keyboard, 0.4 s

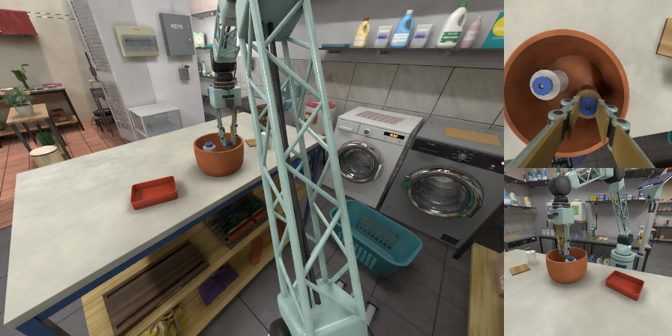R -114 382 860, 0 100 0, 90 0 44, 33. Camera 527, 0 53 85, 100 0 0

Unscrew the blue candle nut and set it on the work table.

> f8 q5 x8
